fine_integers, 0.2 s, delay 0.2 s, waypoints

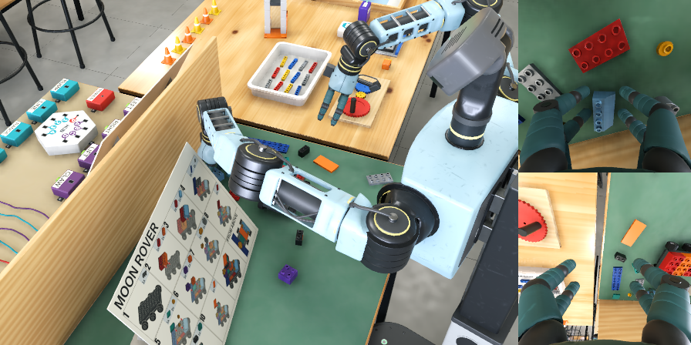R 449 -192 1042, 24 9 -97, -35 94 0, 77, tips 18 -46 131, 19 47 131, -19 45 131, -19 -46 131. L 617 92 920, 7 -1 -100, 13 99 0, 39, tips 19 27 131, 19 -28 131, -19 -28 131, -19 28 131. Base. Camera -144 831 1973, 45 -55 -71, -79 -62 -3
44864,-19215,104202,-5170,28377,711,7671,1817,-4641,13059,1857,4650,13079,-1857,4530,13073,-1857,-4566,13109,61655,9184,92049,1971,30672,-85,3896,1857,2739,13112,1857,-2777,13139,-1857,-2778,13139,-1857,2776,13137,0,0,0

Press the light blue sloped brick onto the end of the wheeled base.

44880,-19295,104242,-5260,28316,738,7632,1818,-4621,13060,1857,4691,13079,-1857,4484,13077,-1857,-4545,13075,61683,9124,92081,1971,30657,-126,1347,1858,1445,12914,1857,-1194,12841,-1857,-1131,12873,-1857,1205,12865,32,16,-7
